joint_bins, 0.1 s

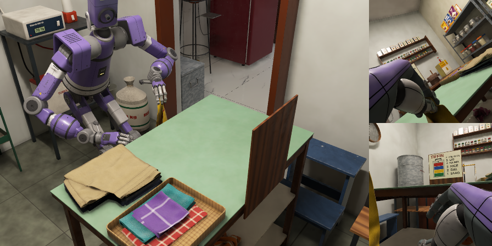R joints 12 46 -21 104 11 19 58, 427 -163 720, 42 72 -55, 82 -4 57, 40, tips 15 20 124, 21 74 125, 4 74 125, -12 75 122. L joints 46 53 -51 137 157 34 -115, 452 39 869, 60 -41 -69, -57 40 -72, 0, tips 14 -44 125, 22 -51 126, 5 -51 127, -13 -47 121. Torso joints 348. Base. Camera 1616 -1067 1766, -56 63 -54, 75 66 -2

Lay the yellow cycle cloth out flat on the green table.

129 128 125 127 131 128 133 106 128 128 128 128 128 128 128 128 128 128 128 128 135 133 124 127 131 121 131 1 128 128 128 128 128 128 128 128 128 128 128 128 128 128 128 128
